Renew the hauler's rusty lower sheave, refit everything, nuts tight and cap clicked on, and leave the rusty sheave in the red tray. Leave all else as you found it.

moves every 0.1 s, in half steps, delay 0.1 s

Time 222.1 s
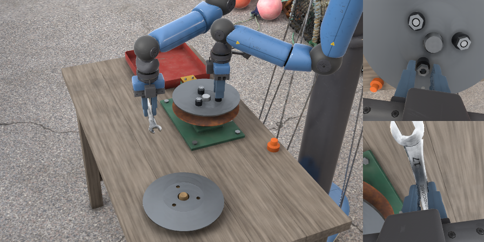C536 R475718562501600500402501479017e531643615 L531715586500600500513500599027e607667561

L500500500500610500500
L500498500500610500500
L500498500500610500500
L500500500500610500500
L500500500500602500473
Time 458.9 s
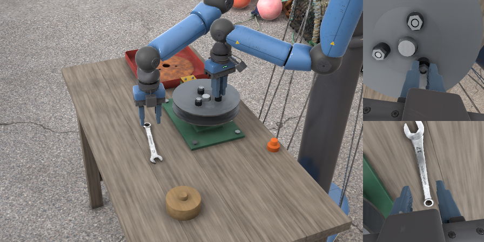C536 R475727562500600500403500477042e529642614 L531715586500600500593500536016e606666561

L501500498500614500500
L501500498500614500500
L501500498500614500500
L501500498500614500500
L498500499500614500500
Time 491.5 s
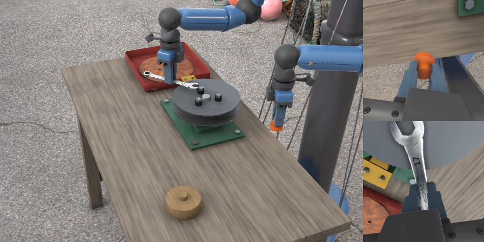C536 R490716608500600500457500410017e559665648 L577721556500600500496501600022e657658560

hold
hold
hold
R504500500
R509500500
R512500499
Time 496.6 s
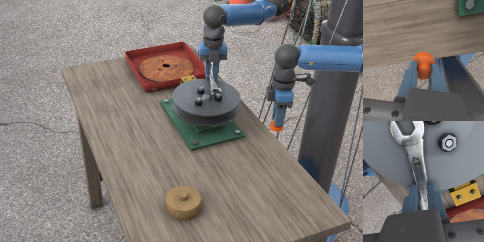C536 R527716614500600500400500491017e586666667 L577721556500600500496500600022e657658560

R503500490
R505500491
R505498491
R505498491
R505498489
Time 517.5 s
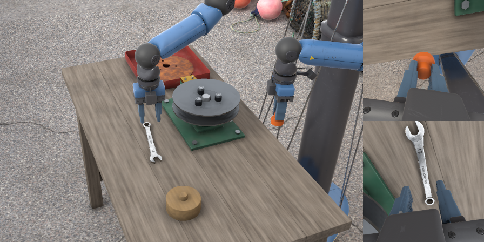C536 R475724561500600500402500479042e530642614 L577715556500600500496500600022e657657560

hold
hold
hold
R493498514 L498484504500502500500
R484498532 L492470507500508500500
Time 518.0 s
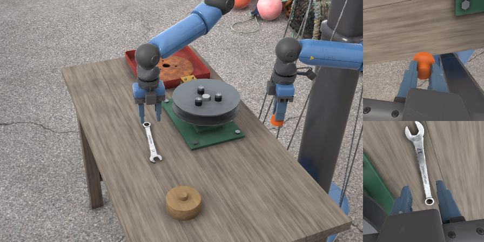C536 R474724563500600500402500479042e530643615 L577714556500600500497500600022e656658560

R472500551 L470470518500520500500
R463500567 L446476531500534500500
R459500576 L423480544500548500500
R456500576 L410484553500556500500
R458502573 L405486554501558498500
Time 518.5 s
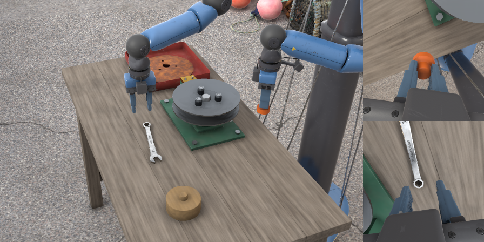C536 R464724580500600500402500479042e528647625 L560708565500600500533501594022e638664555

R464500565 L405488554501558498500
R474498550 L405488554502560501500
R484498532 L406490555501560503500
R492500516 L407492553501558503500
L411494551500556500500
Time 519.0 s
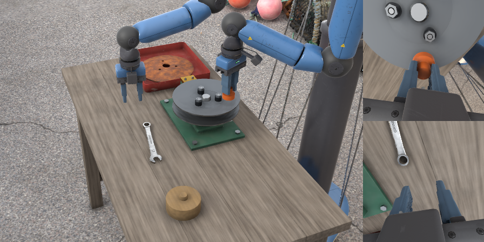C536 R457724592500600500402500479042e525647630 L534705580500600500579500562022e608667560

L426500543500546500500
L445508532502534501500
L471520517502520501500
L491524504
L500516500499502502500
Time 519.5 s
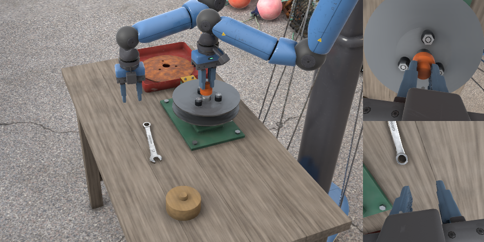C536 R457724592500600500402500479042e525647630 L521709587501600500593499538022e596665564

hold
L503500499
hold
L500500500
L500500500
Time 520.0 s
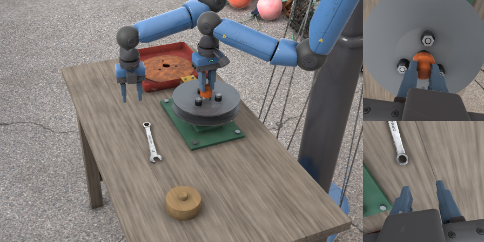C536 R457724592500600500402500479042e525647630 L521710587500600500593500537022e596665564

L502502501
L503508499
L501512498
L500514500
L500514500
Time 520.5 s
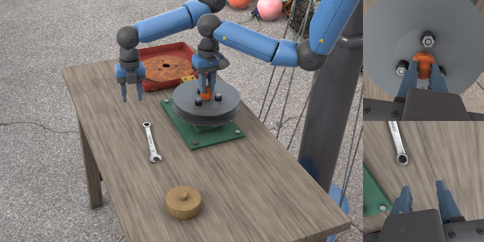C536 R457724592500600500402500479042e525647630 L521712587500600500593500537022e597665564

L500514500
L500516500
L502518501
L502524501
hold
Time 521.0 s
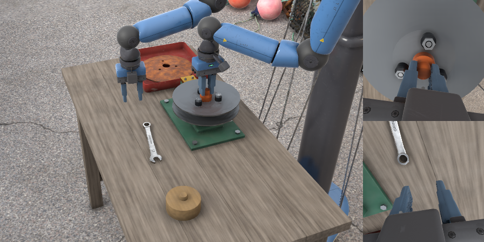C536 R458724592500600500402500479042e525647630 L521714587499600499593501537022e597665564

L502522501501500498500
hold
hold
R497500501 L503516499
L502508501
L502500501
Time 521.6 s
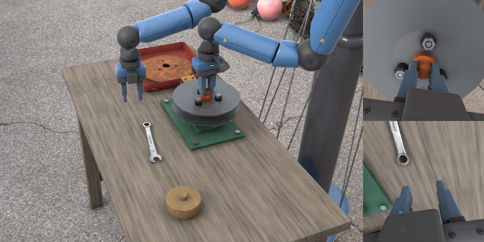C536 R458724592500600500402500479042e525647630 L521714587499600500593501537022e597665564

L502496501
L502494501
hold
hold
L500496500
L500498500501500498513
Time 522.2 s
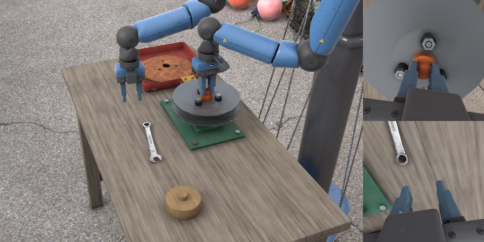C536 R457724592500600500402500479042e525647630 L521714587499600500593501537022e597665564

hold
hold
hold
L502498501
L502482501
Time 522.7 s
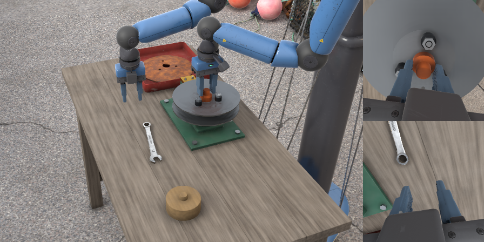C536 R457724592500600500402500479042e525647630 L521713587500600500593500537035e597665564

L504464500
L518464496
L538476488
L565486479
L587492471
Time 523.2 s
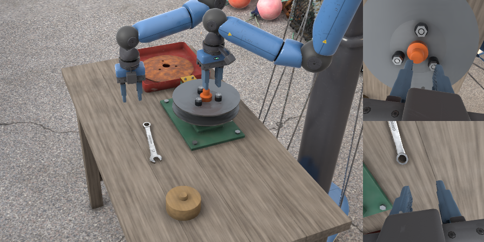C536 R457724592500600500402500479042e525647630 L529706585500600500593500537035e604666562

L598496467
L597498469
L575500476
L548500484
L523500494
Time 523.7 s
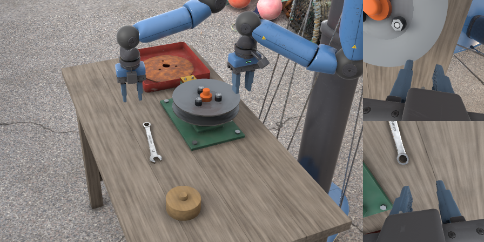C536 R458724592500600500402500479042e525647630 L551705578500600500593500537035e625667555

hold
hold
L500500500
hold
hold
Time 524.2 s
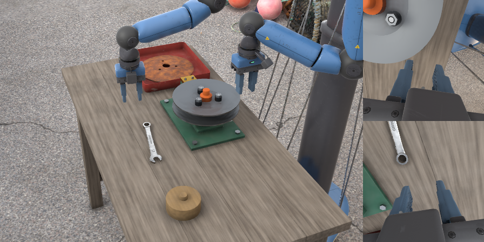C536 R457724592500600500402500479042e525647630 L552705578500600500593500537035e626666555

hold
L500500500
hold
hold
hold
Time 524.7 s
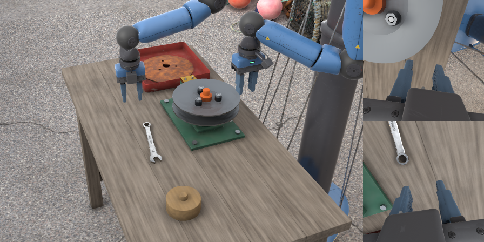C536 R457724592500600500402500479042e525647630 L552705578500600500593500537035e626666555

hold
hold
hold
hold
hold
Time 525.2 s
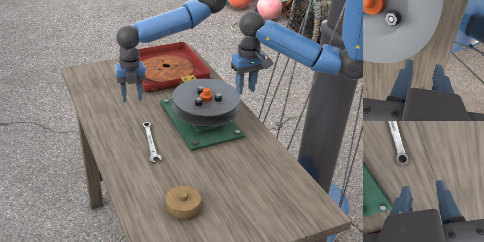C536 R457724592500600500402500479042e525647630 L552705578500600500593500537035e626666555

done
